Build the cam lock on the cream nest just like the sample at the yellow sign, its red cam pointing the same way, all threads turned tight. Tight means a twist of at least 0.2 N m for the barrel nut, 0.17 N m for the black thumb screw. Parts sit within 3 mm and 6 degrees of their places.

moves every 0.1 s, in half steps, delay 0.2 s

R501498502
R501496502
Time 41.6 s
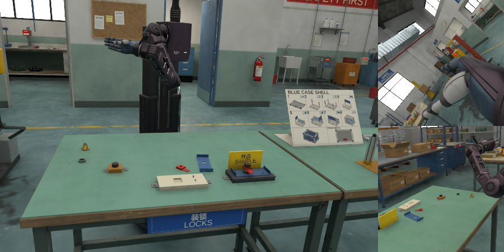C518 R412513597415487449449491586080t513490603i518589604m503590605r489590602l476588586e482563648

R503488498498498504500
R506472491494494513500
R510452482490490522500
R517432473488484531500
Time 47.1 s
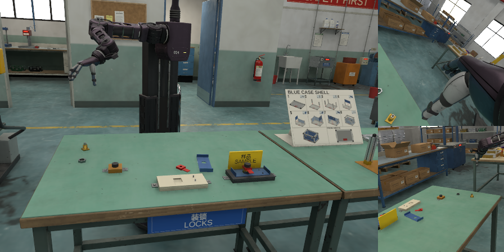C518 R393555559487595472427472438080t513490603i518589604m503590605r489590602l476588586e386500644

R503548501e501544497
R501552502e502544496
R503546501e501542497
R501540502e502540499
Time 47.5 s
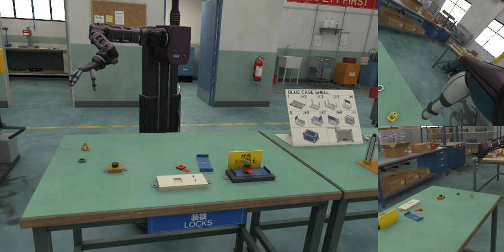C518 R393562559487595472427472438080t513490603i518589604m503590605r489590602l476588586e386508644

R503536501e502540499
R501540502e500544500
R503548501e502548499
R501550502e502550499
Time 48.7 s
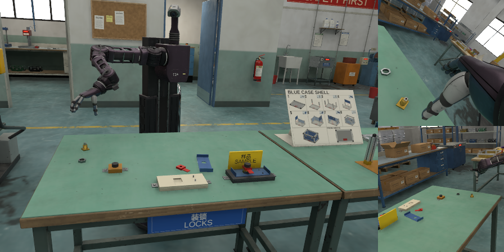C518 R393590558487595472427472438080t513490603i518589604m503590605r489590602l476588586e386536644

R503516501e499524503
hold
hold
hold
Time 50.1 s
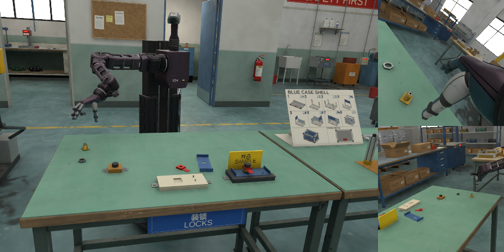C518 R393595558487595472427472438080t513490603i520589604m505590605r491534562l482532559e386541644

R502508499t500506501i500492501m500493500r500500496l500501496
R504542488t500512501i500485501m500488500
R505576478t500513501i500486501m500488500
R506592475t500512500i500489500m500488500
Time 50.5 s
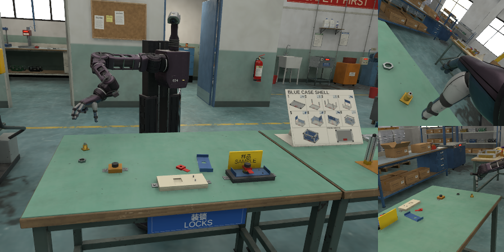C518 R393597558488595472427472438079t513493604i520584605m505586605r491534557l482533552e387542643

R505580478t500512500i500489500m500488500
R504548488t500513500i500490500m500488500
Rt500507500i500499500m500498500
Rt501521496i500492498m500491498r500500498l500500498
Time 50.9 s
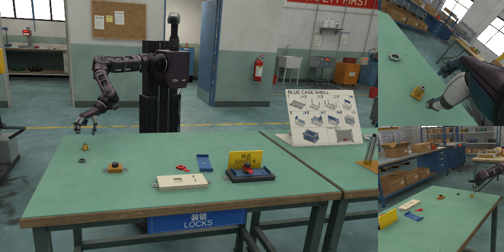C518 R394613553487595472427472438048t513509605i520568606m505570605r491533556l482533550e392547636

Rt500502500i500497500m500498500r500501500l501500500
Rt501517496i499488498m500488498r500501498l500500499
Rt499493502i500501501m500500501r500500501l500500501
Rt499494501
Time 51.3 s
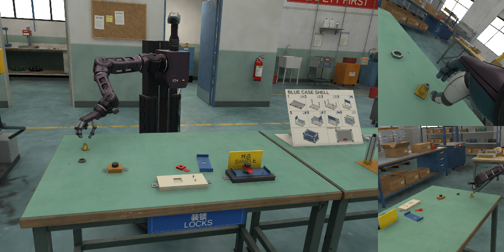C518 R394614553487595472427472438028t513522604i520561605m505563605r492534555l482533549e392547636

R503498501
hold
hold
R503500501
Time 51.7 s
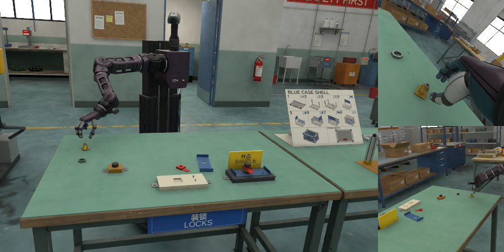C518 R394613553487595472427472438032t512517604i520562606m505563605r492534556l482533550e393547636

R505518490499502498500
R505538478
R504548476
R500544484
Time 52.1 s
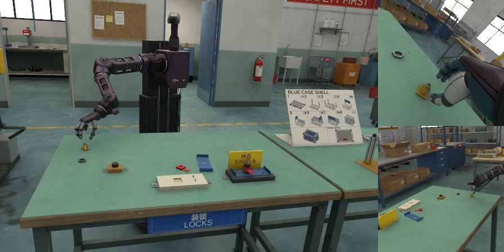C518 R395617551488595472426472439033t512517604i520562606m505563605r492534556l482533550e395549633

R499526494
R499510498
hold
hold
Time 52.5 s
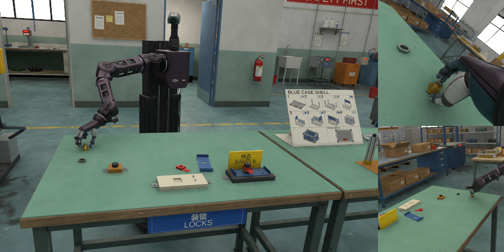C518 R394623549488595472426472439033t512517604i520562606m505563605r492534556l482533550e398552631

hold
Rt501506500i500494500m500489500
hold
Ri500494500m500494500
Rt500504500i500494500m500497500
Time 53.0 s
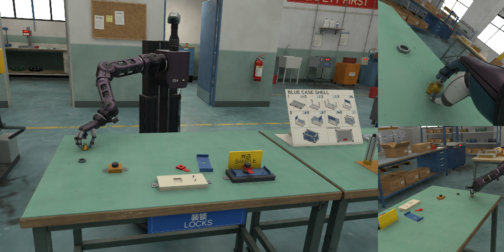C518 R394623549488595472426472439021t513521604i520557606m505554606r492534556l482533550e398552631

Rt500504500
Rt500504500
Rt500502499i500497499m500498499
Rt500508498i500494498m500495498r500500498l501500499
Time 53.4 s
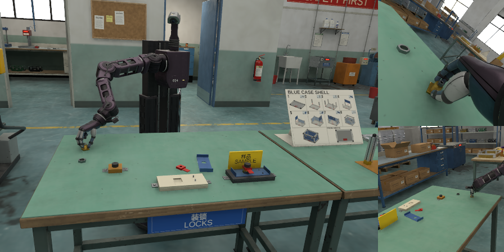C518 R394623549488595472426472439016t513524605i520553606m505553606r492534556l482533550e398552631

Rt501514495i499492497m499492496l501500498
Rt502517494i499492497m499492496r500500497
R501490502t502518494i498492498m499492497l500500498
R501472502t501516495r500500498l500500498
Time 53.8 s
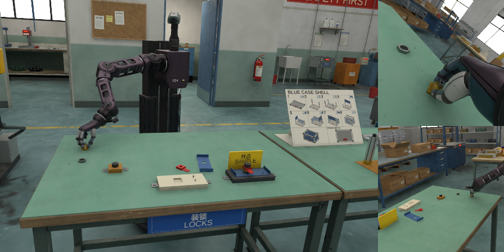C518 R394623549488595472426472439011t513526604i520550605m505550604r492534554l482533549e398552631

R501454502r500500498
R501448502t501514495i499492497r500500498l501500498
R501458502t501511497i499494498m501494498r500500498
R503476501t500508497i499496498m501496498r500500498l500500498
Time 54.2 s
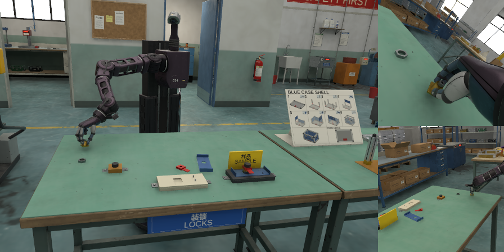C518 R394616549488595472426472439011t513527604i520550605m504550605r492533551l482533546e396549633

Rt500506499i499497499m501497499r500500498
Rt500505499i500498499r500501498l500501499
Rt500507498r500501499
R505496504501496502500t501509497i500497499l500501499
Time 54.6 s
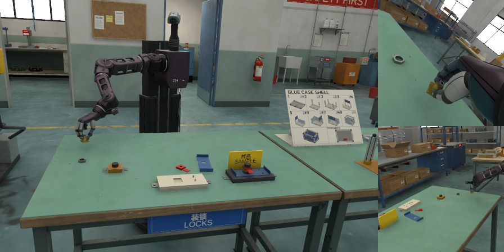C518 R394613549488595472426472439013t512525604i520550605m506551605r492533549l482533544e395548633

R517484520502474508500t501507498r500501499
R532472537506450513500t501508498m499496498
R546466552507428519500t501511497i499495499m499494498
R553472559509418523500t501512496m499494497r499501499
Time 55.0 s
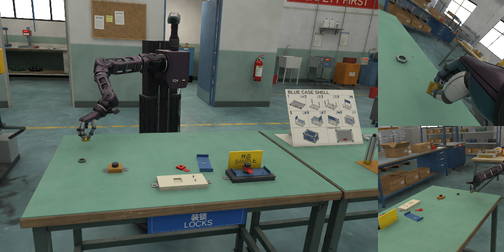C518 R397611552488595471438470428012t513525604i520550605m506551605r492535548l482534544e391546637

R556476562510412524500t501513496i498494498m500493497l500501499e461466563
R556480562510410524500t501511497m500494498
R556480562508410525500t501509497i499495498m500495498
R558480563508410525500t501508498i499496499r500501500
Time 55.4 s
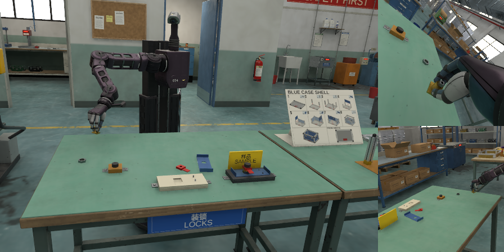C518 R407606563489595471490469405011t513526604i520550605m505550605r491535547l481535543e384538649

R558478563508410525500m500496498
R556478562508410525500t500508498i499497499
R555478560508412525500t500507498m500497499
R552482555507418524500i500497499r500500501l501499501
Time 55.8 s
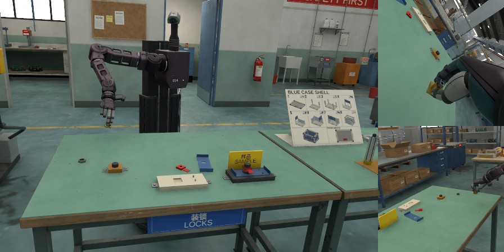C518 R417602575490595469550478416012t513525604i519550605m505550605r491536547l481535543e382528656

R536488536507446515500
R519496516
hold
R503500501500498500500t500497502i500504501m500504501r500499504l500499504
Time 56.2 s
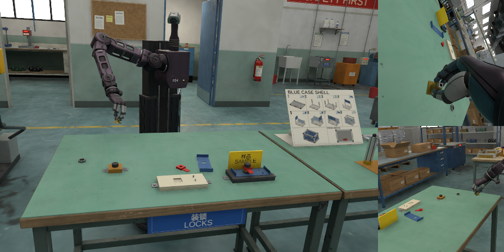C518 R424600582491595469579488440005t513530603i520548605m505548605r491536548l482535544e387516653

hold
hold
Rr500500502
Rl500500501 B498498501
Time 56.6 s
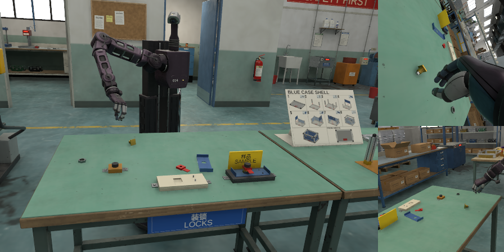C518 R424600582491595469580488441012t513527605i520551606m505552605r491535552l482533547e387516653

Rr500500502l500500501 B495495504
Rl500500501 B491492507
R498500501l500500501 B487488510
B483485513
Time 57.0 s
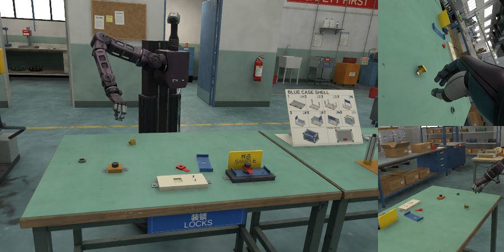C518 R423600582492595469580488442012t513527605i520552606m505552605r491535554l482533548e385516653

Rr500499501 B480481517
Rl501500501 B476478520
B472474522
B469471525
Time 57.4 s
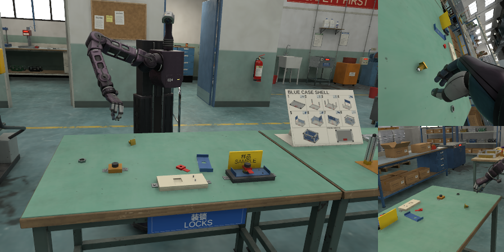C518 R419600582493595469583488446012t513527605i520552606m505552605r491534555l482533549e378516651

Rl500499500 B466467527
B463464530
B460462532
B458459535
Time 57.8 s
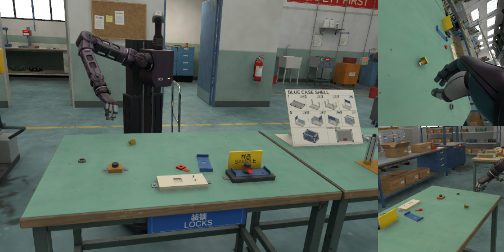C518 R411600582496595468587488452012t513527605i520552606m505552605r491534555l482533550e365516647

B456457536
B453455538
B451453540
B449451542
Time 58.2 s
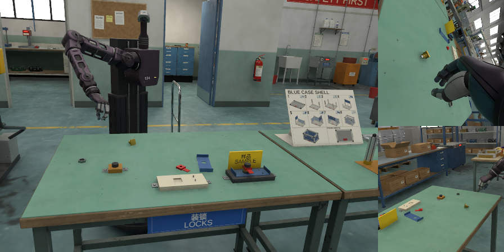C518 R401600580499595468591488461012t513527605i520552606m505552605r491534555l482532550e349516640

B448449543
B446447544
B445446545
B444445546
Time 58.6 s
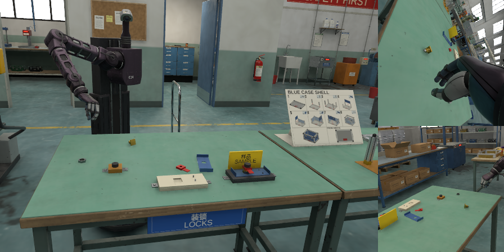C518 R388600576503595468596488474012t513527605i520552606m505552605r491534555l482532550e331516630

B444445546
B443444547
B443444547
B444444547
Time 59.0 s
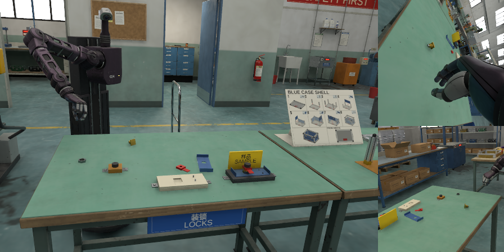C518 R378600572507595469598488485012t513527605i520552606m505552605r491534555l482532550e312516617

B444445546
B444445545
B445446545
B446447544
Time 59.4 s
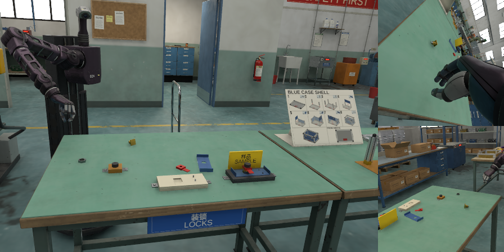C518 R367600565511595470599488498012t513527605i520552606m505552605r491534555l482532550e296516601

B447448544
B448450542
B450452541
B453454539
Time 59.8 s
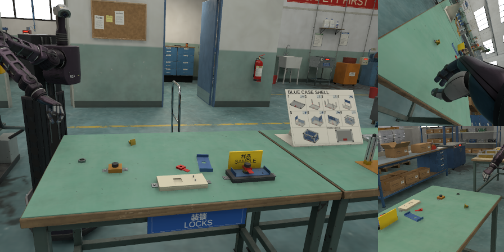C518 R356600556515595472598488512012t513527605i520552606m505552605r491534555l482532550e282516584

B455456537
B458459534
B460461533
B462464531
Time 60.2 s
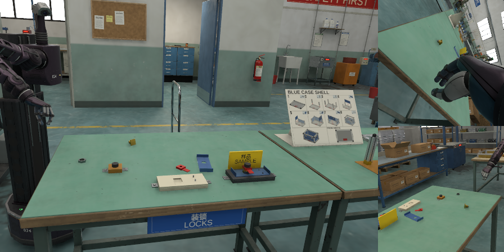C518 R350600550518595473597488521012t513527605i520552606m505552605r491534555l482532550e272516569

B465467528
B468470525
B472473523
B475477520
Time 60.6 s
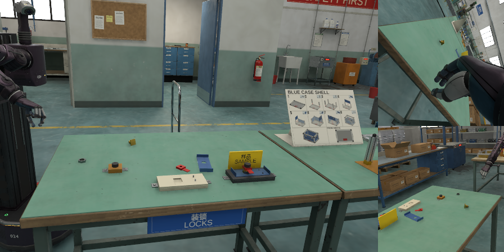C518 R344600544520595475595488529012t513527605i520552606m505552605r491534555l482532550e266516556

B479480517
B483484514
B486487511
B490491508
